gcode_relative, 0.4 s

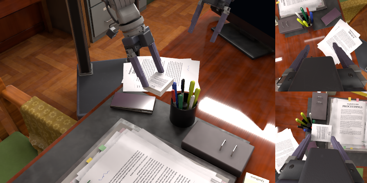R 877 101 210, 31 31 -90, 70 -71 0, 69. L 696 309 221, 31 -42 -86, -80 -59 0, 80. Camera 1514 -31 729, -74 10 -66, 15 99 -2

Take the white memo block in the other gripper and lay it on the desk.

T1 G91 G1 X-15.8 Y11.3 Z0.4 A-1.0 B-1.6 C6.7 S59.0
T2 G91 G1 X0.4 Y-1.5 Z-1.6 A1.7 B-0.7 C-1.8 S80.0
